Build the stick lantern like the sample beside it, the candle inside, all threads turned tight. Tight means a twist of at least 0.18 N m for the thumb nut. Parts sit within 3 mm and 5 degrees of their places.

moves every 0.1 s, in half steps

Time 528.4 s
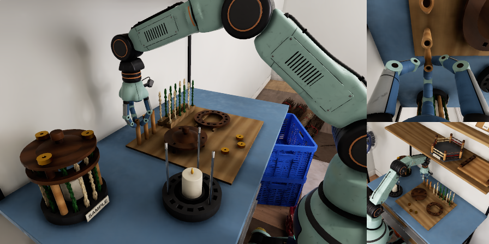C528 R459587418500600500552500415014t500486646i513508646m488507646e535502383

Rt500507498i492495497m507496497
Rt500510496i487493494m511494494
Rt500511495i486492492m513493492
Rm513493493
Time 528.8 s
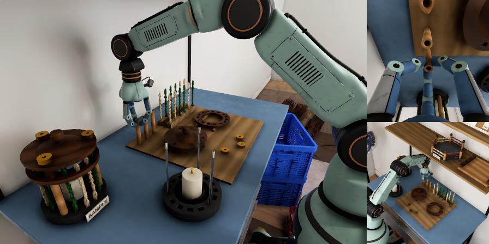C528 R459587418500600500552500415010t500488646i512507646m489506645e535502383

hold
Ri486491492
hold
hold
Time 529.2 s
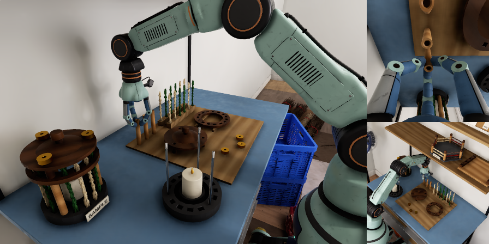C528 R459587418500600500552501415010t500488646i512507646m489506646e535502383

R500480500
R500460500
R504444496
R510436488
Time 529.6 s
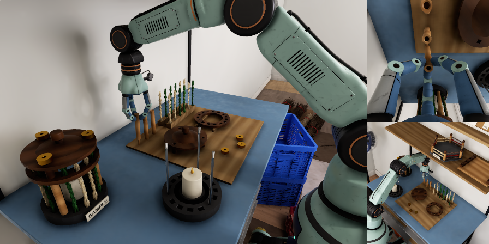C528 R459580418499600500552501415010t500488646i512507646m489506646e537500383

R523444471500498500500
R539456455500496500500
R550462440500494498500
R556464430500494498500
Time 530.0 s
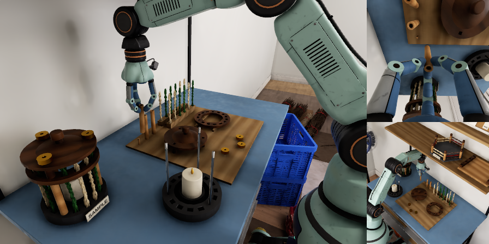C528 R467569408500600501554501416010t500488646i512507646m489506646e546490377

R558466426498494500500
R558466426498494500500
R560464426500494498500
R560464426500494498500
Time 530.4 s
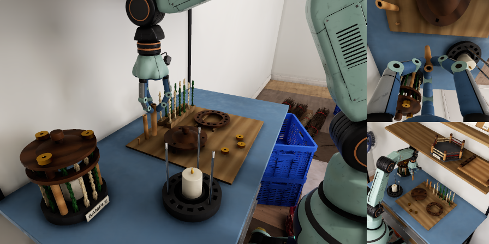C528 R479561392499600501558501419010t500488646i512507646m489506646e561479368

R558466428498494498500
R560464426498494498500m512495493
R560464428500494498500
R560464426500494500500
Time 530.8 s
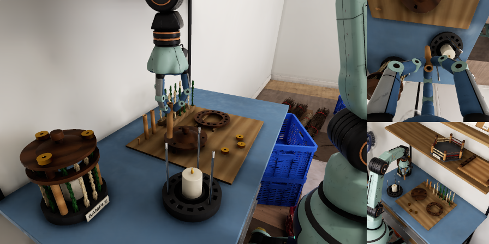C528 R492554376499600501562501421010t500488646i512507646m489506645e576472363

R558466428498494500500
R558466426498494498500
R558464426498494498500
R558464426498494498500
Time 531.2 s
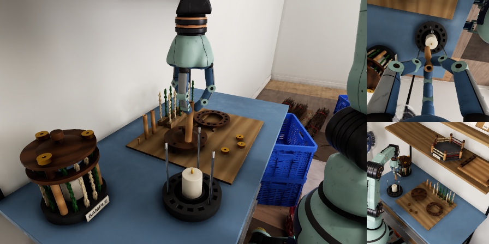C528 R505546359499600501565501424010t500488646i512507646m490506645e591470362

R554468432498494498500
R548472441
R533480459498498498500
R519490473i485492491m511494494
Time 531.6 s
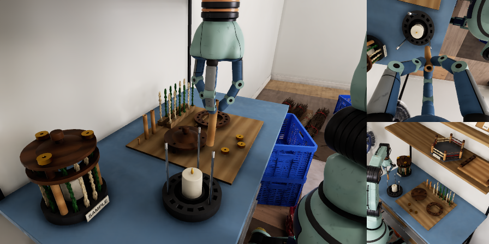C528 R515540347499600500568501426010t500488646i512507646m490506645e600470366

R508498488500498500500
R502500496500498500500
hold
hold
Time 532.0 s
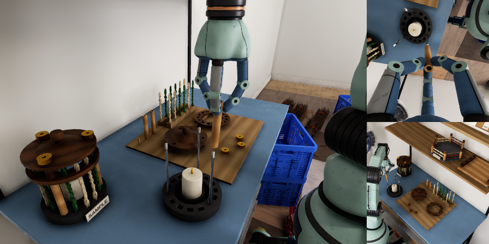C528 R516540345499600500568501427010t500488646i512507646m489506646e600470366

R496508500500500496500
R494516500500500492500
R494520500
R498522500
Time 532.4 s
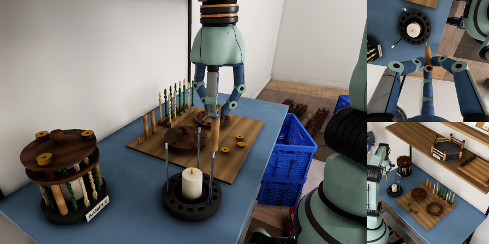C528 R515543345503600500568498427010t500488646i512507646m489506646e597470365

R500526500
R500534500
R500552500
R500566500
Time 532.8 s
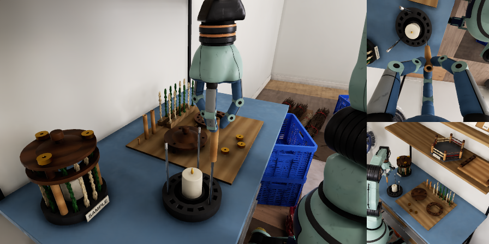C528 R515551345503600500568498427010t500488646i512507646m489506646e596470365

R500574500
R500578500
R500580500
R500578500
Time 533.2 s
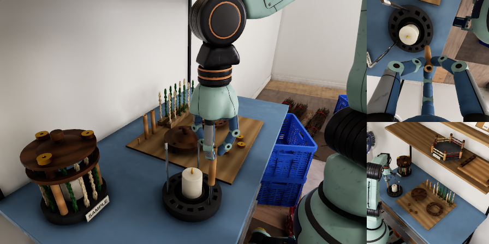C528 R515568345503600500568498427010t500488646i512507646m489506646e590470363

R500570500
R500558500i485492491m512495494
R500542500
R500526500
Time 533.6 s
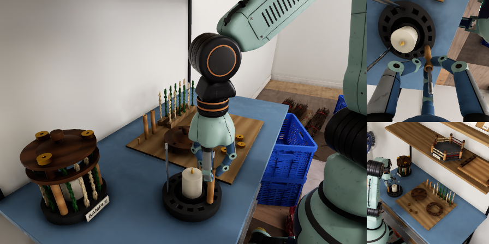C528 R515581345503600500569498427010t500488646i512507646m489506646e583471362

R500512500
hold
hold
Rt500507497i488493494m509496496
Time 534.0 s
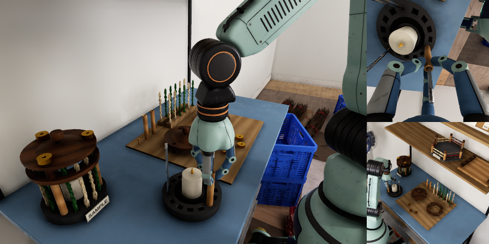C528 R515583345503600500569498427010t500488646i512507646m489507646e583471362

Rt500502499i496498498m503499499
Rt500499500i501501500m499500500
Rt500497500i503502500m497501500
Rt500495500i504502500m496502500
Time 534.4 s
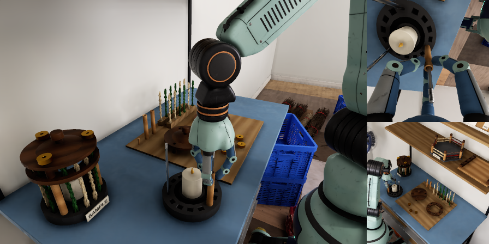C528 R515583345503600500569498427015t500485646i514509646m487507646e583471362

Rt500493500i505503500m495503500
Rt500495500i503501500
hold
R500498500
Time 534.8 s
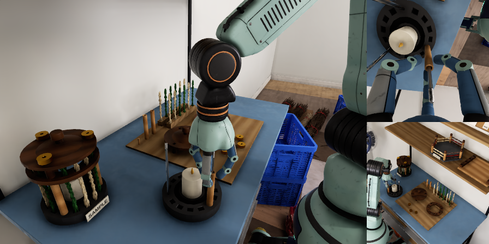C528 R515583345503600500569498427025t500479646i518510646m483510646e583471362

R500480500
R500458500
R500436500
R498424504t500499500i501501500m499501500
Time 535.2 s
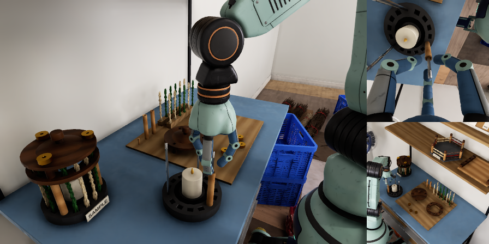C528 R515572345503600500568498427025t500479646i518510646m482510646e588470363

R489434520502502500500
R475448539500504500500m499501500
R462466557500504498500
R452478573500506500500
